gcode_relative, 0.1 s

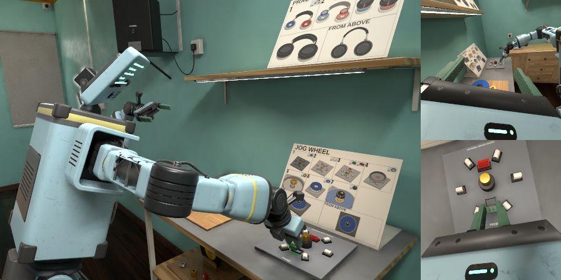R 456 -584 57, 55 2 -83, 5 -100 1, 23. L 408 104 419, 19 -98 -7, -92 -15 -36, 110. Base. Camera -220 -1069 538, 60 78 -19, 78 -62 -5

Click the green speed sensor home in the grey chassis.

T1 G91 G1 X5.2 Y0.7 Z-2.5 A0.0 B0.0 C0.0 S0.0
